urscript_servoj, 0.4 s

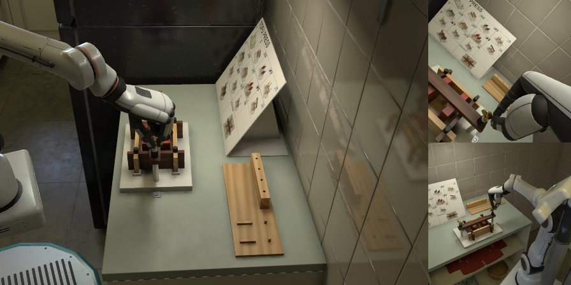R joints 35 -17 120 12 47 -52, 492 -207 172, 6 -3 -100, 98 -17 7, 0, tips 21 56 176, 23 75 178, 9 64 89, -14 61 79, -31 59 72. Torso joints 404. Base. Camera 204 -1141 950, 34 70 -62, 91 -41 3
servoj([0.6151, -0.2894, 2.1028, 0.2153, 0.8245, -0.9057])
rq_move(255)
set_thumb([0.021, 0.056, 0.176])
set_index([0.023, 0.075, 0.178])
set_middle([0.009, 0.064, 0.089])
set_ring([-0.014, 0.061, 0.079])
set_little([-0.031, 0.059, 0.072])
set_torso([0.404])
set_base([0.000, 0.000, 0.0000])

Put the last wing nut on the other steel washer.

servoj([0.6162, -0.2871, 2.1118, 0.2251, 0.8127, -0.9109])
set_thumb([0.023, 0.073, 0.170])
set_index([0.026, 0.058, 0.171])
set_middle([0.009, 0.064, 0.088])
set_ring([-0.015, 0.061, 0.079])
